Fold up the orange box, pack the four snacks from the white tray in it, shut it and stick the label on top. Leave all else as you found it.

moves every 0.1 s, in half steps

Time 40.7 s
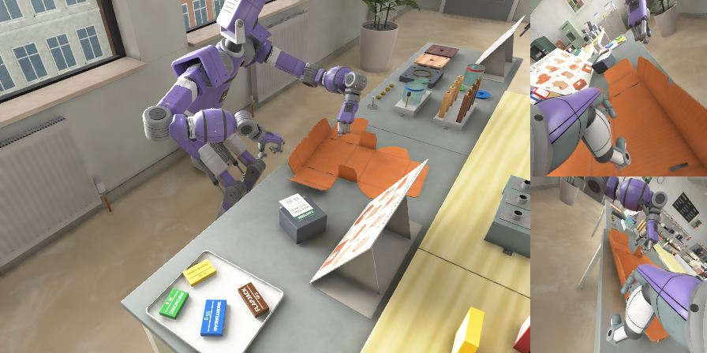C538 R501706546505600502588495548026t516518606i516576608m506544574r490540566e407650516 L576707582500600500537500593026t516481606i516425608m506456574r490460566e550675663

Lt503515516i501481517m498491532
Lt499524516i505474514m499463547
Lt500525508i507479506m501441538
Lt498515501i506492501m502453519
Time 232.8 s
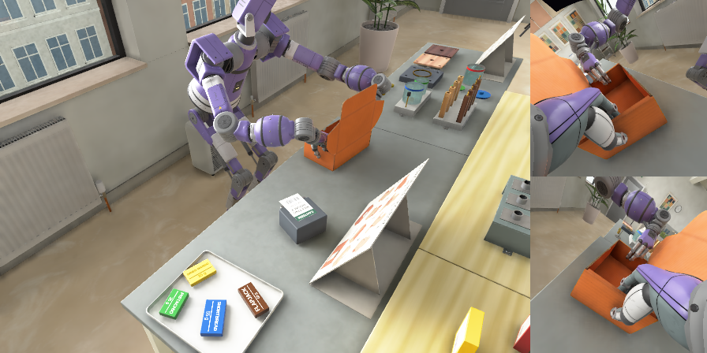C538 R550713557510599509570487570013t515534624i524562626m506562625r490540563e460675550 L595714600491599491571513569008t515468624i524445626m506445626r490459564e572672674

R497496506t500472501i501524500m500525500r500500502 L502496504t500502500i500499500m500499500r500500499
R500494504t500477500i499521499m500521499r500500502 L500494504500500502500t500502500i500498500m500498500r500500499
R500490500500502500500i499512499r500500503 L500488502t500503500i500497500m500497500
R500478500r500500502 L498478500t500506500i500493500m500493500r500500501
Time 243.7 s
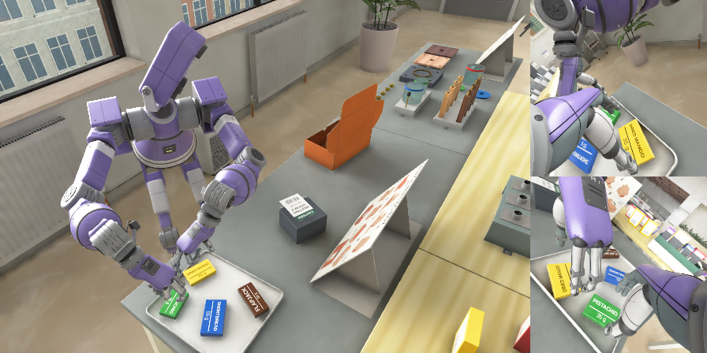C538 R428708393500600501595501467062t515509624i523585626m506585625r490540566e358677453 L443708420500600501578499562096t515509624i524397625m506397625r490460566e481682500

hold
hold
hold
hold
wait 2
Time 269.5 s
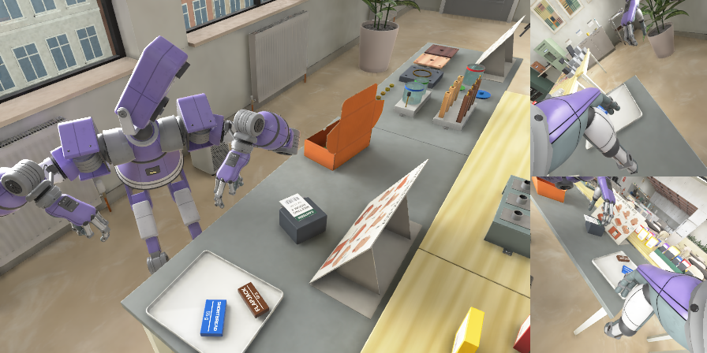C538 R377679421500600500598500479059t515510624i523583626m506583625r490540566e292670440 L469679460500600500553500585095t515508624i524399626m506399625r490460566e514677527

hold
hold
hold
hold
hold
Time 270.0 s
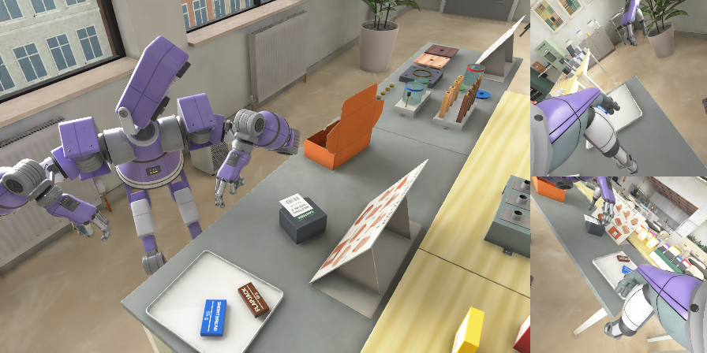C538 R377679421500600500598500479059t515510624i523583626m506583625r490540566e292670440 L469679460500600500553500585095t515508624i524399626m506399625r490460566e514677527

R515504493t500498500i500503500m500503500 L507502485500504500500t500496500i500502500m500503500
R533508485500498500500t500494500i500506500m500506500 L517504465500508500500t500491500i500508500m500508500
R559514473500496500500 L529510442500512500500t500488500i500511500m500512500
R578520463500494500500 L541512423500516500500t500488500i500510500m500512500
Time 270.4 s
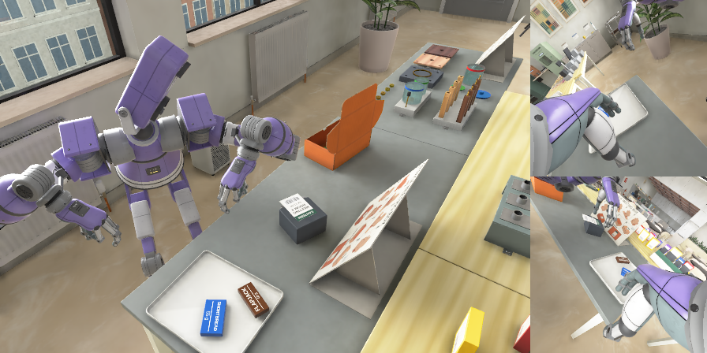C538 R384681418500600500598500481068t515506624i523588626m506588625r490540566e300673434 L472680453500600500558500582079t515500624i524407626m506406625r490460566e513679521

R586522459500494500500 L546512414500520500500t500489500i500510500m500511500
R588522458498496500500 L546512412498520500500t500495500i500501500m500502500
R592524458498496500500 L546512410498520498500t500491500i500503500m500503500r500500498
R590524458498494500500 L546514410498520498500t500498500i500502500m500502500r501500500
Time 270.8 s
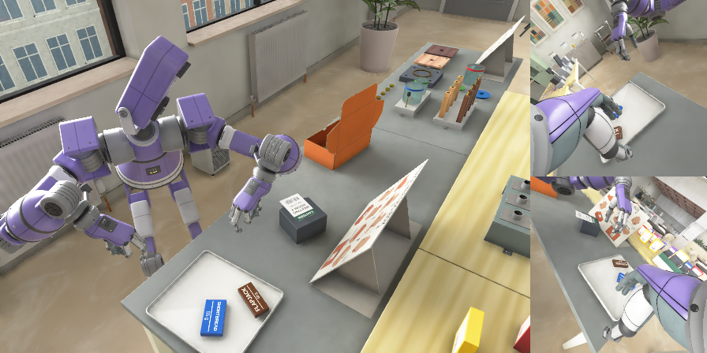C538 R403685409500600501599500485070t515504624i523589626m506589625r490540566e319678423 L483683434500600500569500572062t515490624i524413626m506414625r490460566e509681505

R590524458498494498500 L546522412498520500500i500501500m500502500
R592522456500494498500 L544530413498520500500t500495500i500503500m500505500r500500499
R590522458500494500500 L541540421498520498500t500501500i500499500m501500500r500500501
R590522458498494500500 L539548427498518498500t500496500i500501500m500502500r499500500
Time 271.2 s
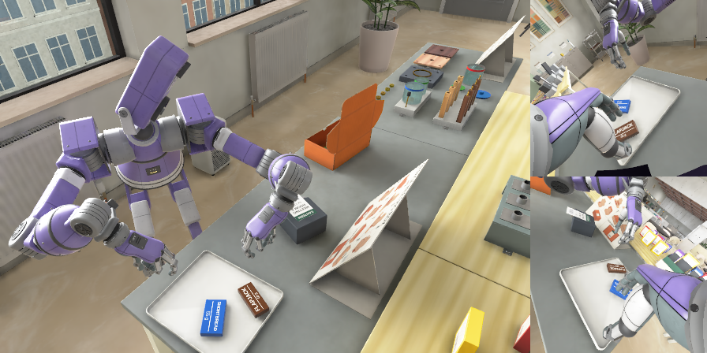C538 R425691399499600501600501490070t515504624i523589626m506589625r490540566e338679418 L493691414499600500581500559055t515486624i524416626m506418625r490460565e502677489

R590524458498496498500 L531544441498514498500t500504500i500501500m500499500r500500501
R590526456498496498500 L524534456498512498500t500503500
R588532458498494498500 L514518473
R582540461498494498500 L505506490
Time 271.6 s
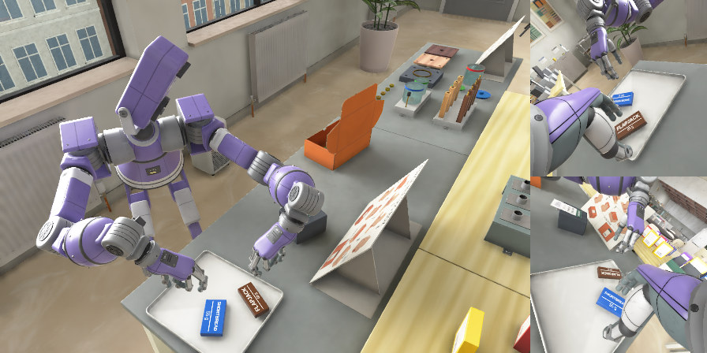C538 R442697391499600501600501494070t515504624i523589626m506589625r490540566e357678417 L497697406500600500585500553057t515489624i524417626m506417625r490460566e496672480

R578548463498494498500 L500502498
R571552464 L502500500500500500500
R553542472498498498500 L502500500
R536528481498498498500
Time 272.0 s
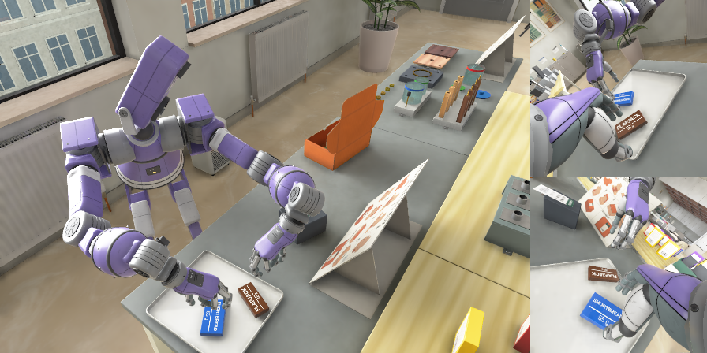C538 R457707384500600501600501497070t515504624i523589626m506589625r490540566e374677421 L497697405500600500585500553057t515489624i524417626m506417625r490460566e495672479

R517514489
R507504495498500500500
hold
R498500500
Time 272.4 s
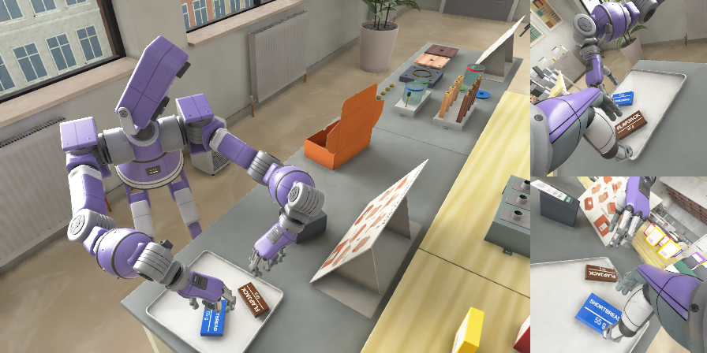C538 R460708383500600500600500498070t515504624i523589626m506589625r490540566e377676422 L497697405500600500585500553057t515489624i524417626m506417625r490460566e495672479

hold
hold
R500512500
R498526500
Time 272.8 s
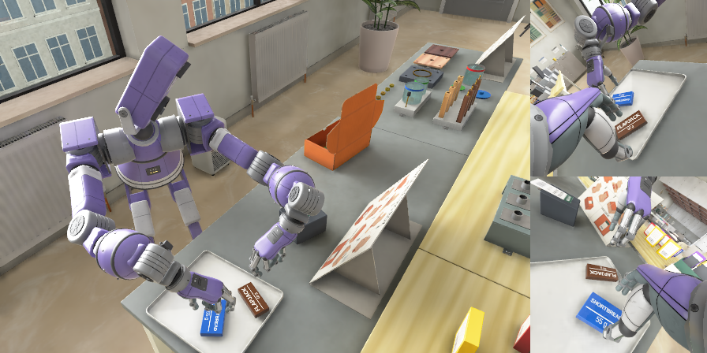C538 R459710383500600500600500498070t515504624i523589626m506589625r490540566e377677422 L497697406500600500585500553057t515489624i524417626m506417625r490460566e495672479

R498540502
R498546502e488522503
R498546502500502500500e490520501
R498536500
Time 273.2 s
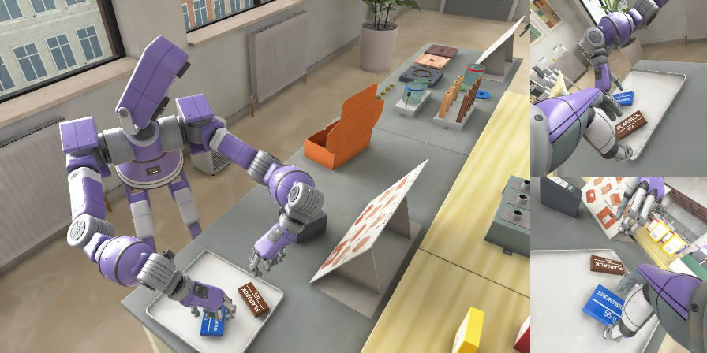C538 R459718383500600500600500497070t515504624i523589626m506589625r490540566e375681422 L497697405500600500585500553057t515489624i524417626m506417625r490460566e495672479

R500526500
R500514500
hold
R500502500
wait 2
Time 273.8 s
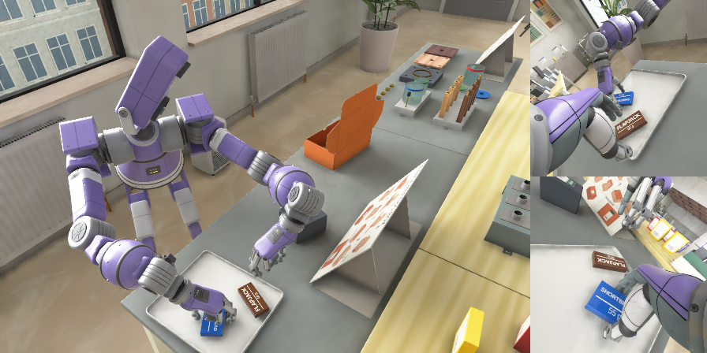C538 R459722383500600500600500497070t515504624i523589626m506589625r490540566e375683422 L497697405500600500585500553057t515489624i524417626m506417625r490460566e495672479

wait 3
R502498502
hold
R500500500
hold
hold
Rt500507500i500496500m500495500
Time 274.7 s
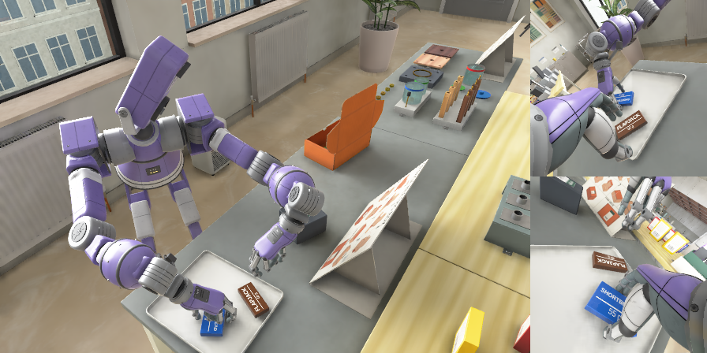C538 R459722383500600500600500497070t515504624i523589626m506589625r490540566e375683422 L497697405500600500585500553057t515489624i524417626m506417625r490460566e495672479

hold
Ri500496500m500495500
Rt500505500i500496500m500495500
Rt500504500i500496500m500495500
Rt500504500i500496500m500495500
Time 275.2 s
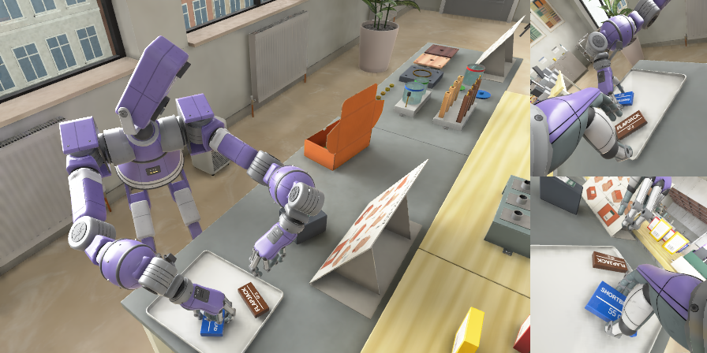C538 R459722383500600500600500497056t515512624i523583626m506582626r490540566e375683422 L497697405500600500585500553057t515489624i524417626m506417625r490460566e495672479

Rt500499500i500495500m500500499
Rt500501500i501500500m500499500
Rt500506500i500499500m500497500r500500499
Rt500512499i500497499m500495499r500500497
Rt500513499i499495500m500494499
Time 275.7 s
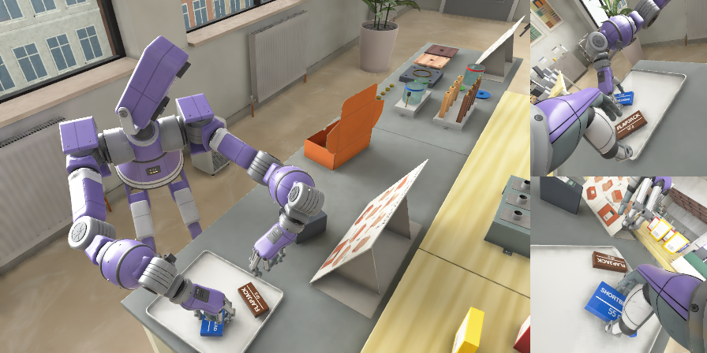C538 R459722383500600500600500497054t515513624i524582625m506581625r490541564e375683422 L497697405500600500585500553057t515489624i524417626m506417625r490460566e495672479

Rr500500497
R500494500t501512499i499494500m500493499r500500497
R500486500
R500470500r500500497
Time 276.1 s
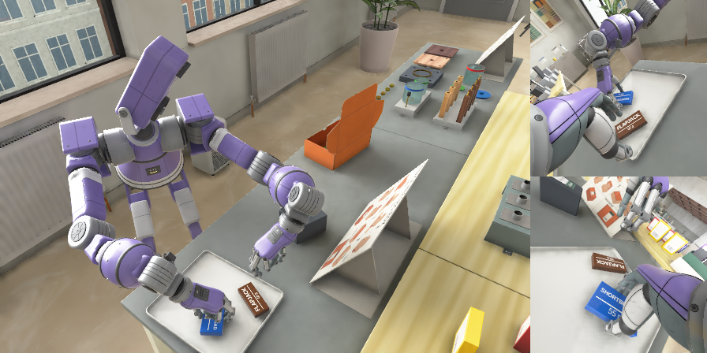C538 R459721383500600500600500497053t515513624i523581626m506581625r490541561e375683422 L497697405500600500585500553057t515489624i524417626m506417625r490460566e495672479

R500454500500498500500
R500434500500496500500r500501497
R500418502500494500500
R498410502500492500500
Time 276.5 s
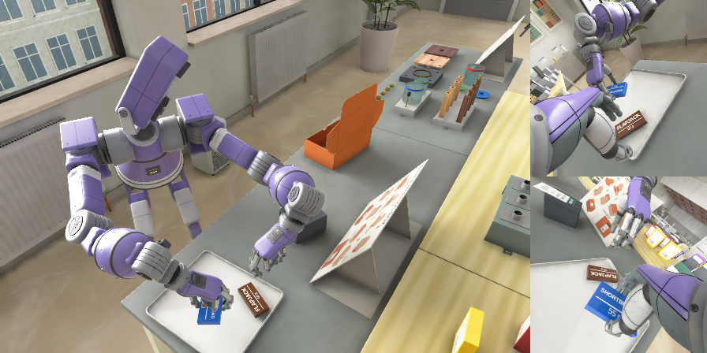C538 R459705383500600500600500500053t516513624i523581626m506581625r490541558e376676421 L497697405500600500585500553057t515489624i524417626m506417625r490460566e495672479

R490410505500492500500r500501498
R471424513500492500500 L494504495
R446448523500492500500e443494481 L487512491
R427470534502492500500e422512479 L474524482
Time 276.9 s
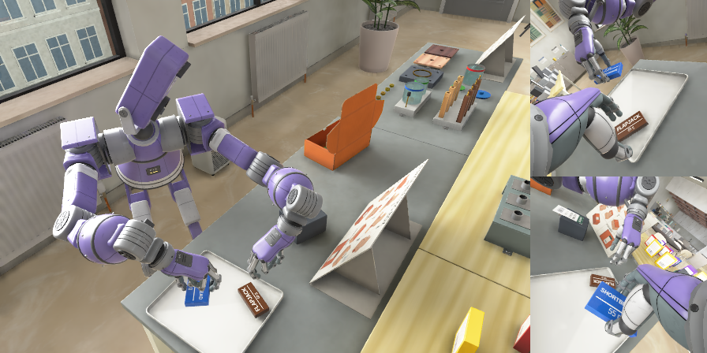C538 R450691387500600499600500506053t516513624i523581626m506581625r490542556e371670419 L495699404500600500585500553057t515489624i524417626m506417625r490460566e495673479

R416482541502492500500 L457538468
R412486542502490500500 L451544464
R408486542502490500500 L457540468
R408486544502490502500 L470528477
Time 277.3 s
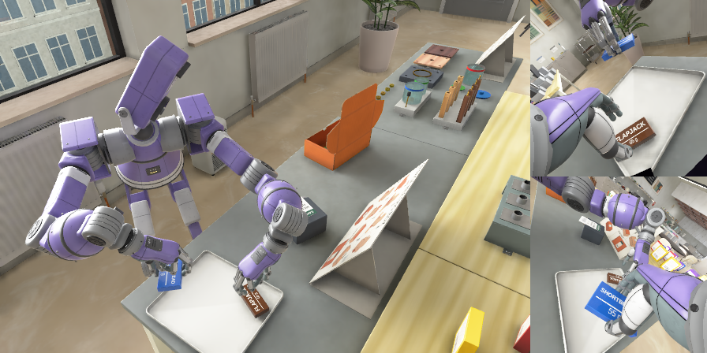C538 R431687396501600499599500513053t516513624i523581626m506581625r490542556e352675416 L486707397500600500585500553057t515489624i524417626m506417625r490460566e490677475

R408488546502492502500 L485514489
R410488544502492500500 L496504496
R408486544502490500500
R410486542502490500500e418500517
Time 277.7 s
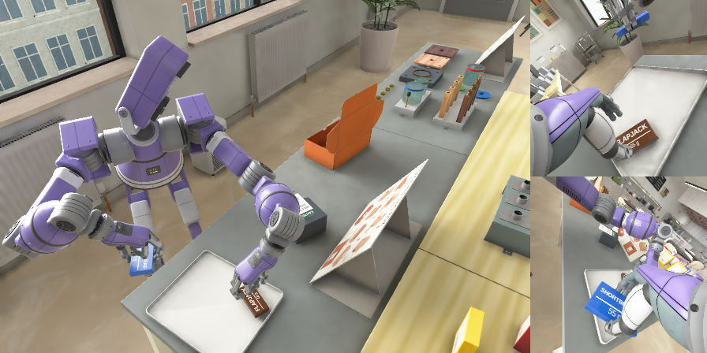C538 R412684406501600499598500520053t516513624i523581626m506581625r490542556e334678418 L485708396500600500585500553057t515489624i524417626m506417625r490460566e489677474

R410488542502492500500
R408486544502492502500
R410486544502490502500
R410486542502490500500
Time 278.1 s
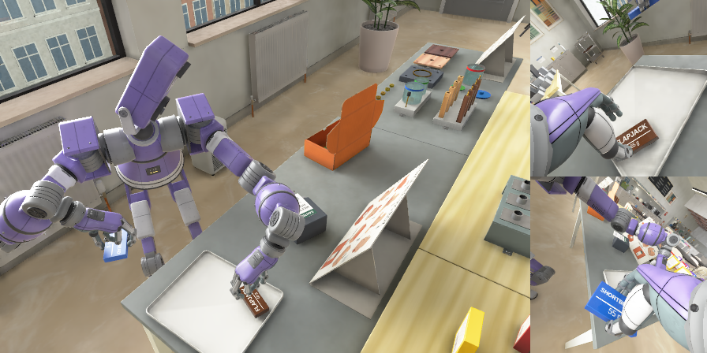C538 R392681415500600499597500526053t516513624i523581626m506581625r490542556e317678424 L485708396500600500585500553057t515489624i524417626m506417625r490460566e489677474

R412488540502492500500
R424488538502492500500
R445492527
R467496515502496502500
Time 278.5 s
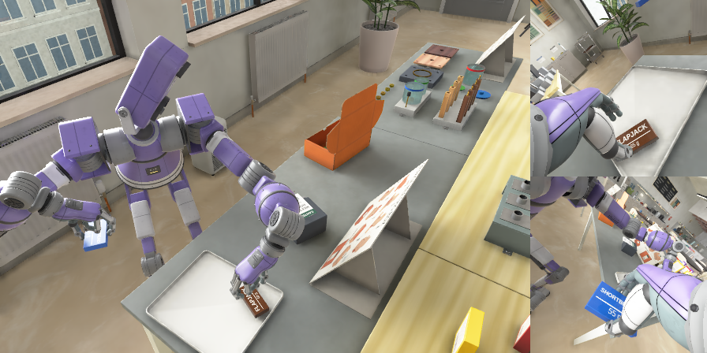C538 R378679422501600499595500530053t516513624i523581626m506581625r490542556e302676432 L485708396500600500585500553057t515489624i524417626m506417625r490460566e489677474

R488498505
hold
hold
R500500500 L500512500
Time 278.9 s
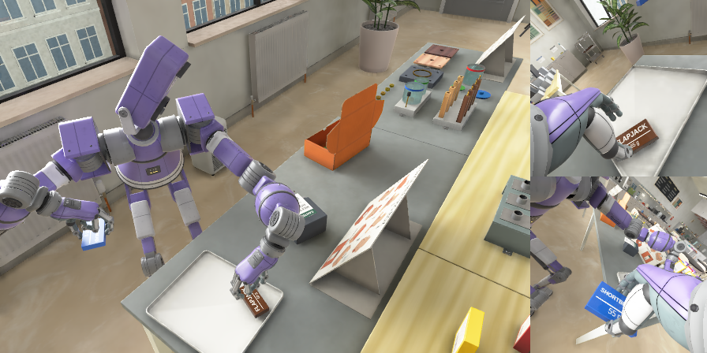C538 R377679422500600500595500531053t516513624i523581626m506581625r490542556e301676432 L485709396500600500585500553057t515489624i524417626m506417625r490460566e489677474

L502526500
L502540500
L502546500
L500544500
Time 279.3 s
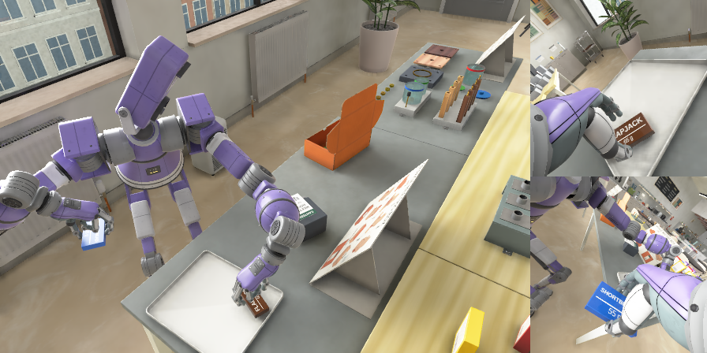C538 R377679422500600500595500531053t516513624i523581626m506581625r490542556e301676433 L485717396500600500585500553057t515489624i524417626m506417625r490460566e488681475

L500536500
L500524500
L500516500
hold
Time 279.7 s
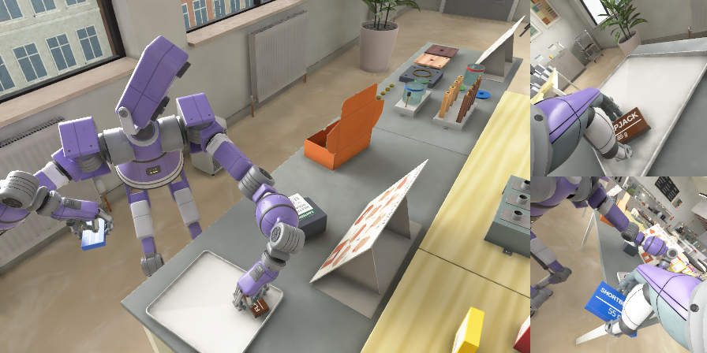C538 R377679422500600500595500531053t516513624i523581626m506581625r490542556e301676433 L485722396500600500585500553057t515489624i524417626m506417625r490460566e488684475

hold
hold
Lt500495500i500504500m500505500
hold
Lt500495500i500504500m500505500
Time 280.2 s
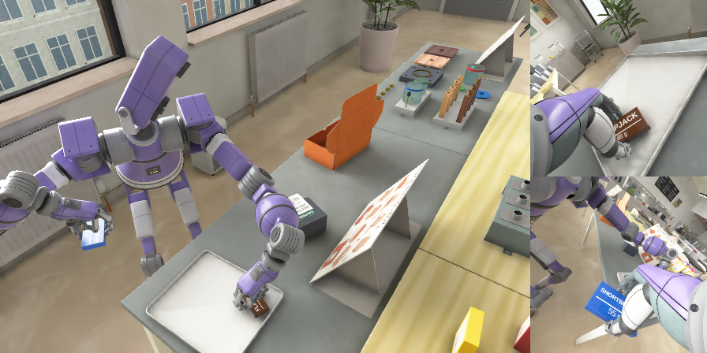C538 R377679422500600500595500531053t516513624i523581626m506581625r490542556e301676433 L485722396500600500585500553049t515485624i524420626m506422625r490460566e488684475

Rt499512499i500495500r499501500 Lt500496500i500506500m500505500
Lt500496500m500505500
Lt500496500i500506500m500505500
Lt500501500i500507500m500501500
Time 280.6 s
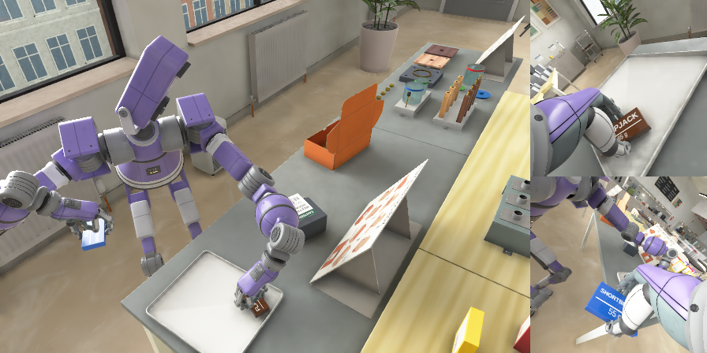C538 R377679422500600500595500531053t514513624i524581626m507581625r489543556e301676433 L485722396500600500585500553043t515483625i524425626m506425626r490460566e488684475

Lt500498499i500503499m500501499
Lt500493499i500503499m500503499r500500499
Rt501512499i500495499 Lt501486498i499503499m500505499r500500497
L500496500i499505499m500505499
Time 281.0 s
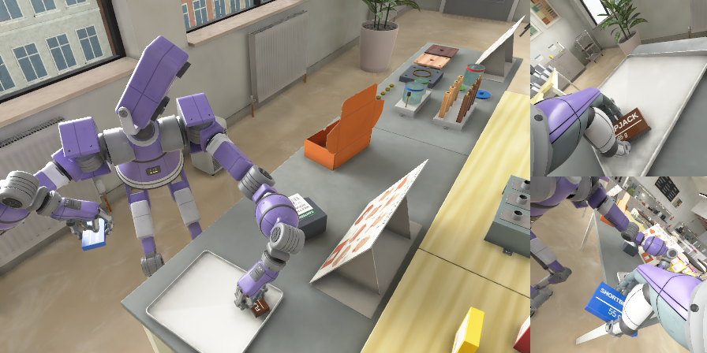C538 R377679422500600500595500531053t514513624i524581626m507581625r489543556e301676433 L485722396500600500585500553041t515482624i524427626m506426625r490460565e488684475

L500486500i499506499m500506498r500500497
L500470500i499507499m500507498r500500497
L500454500500502500500
L500438500t501488498m500506499r500500497e506464497
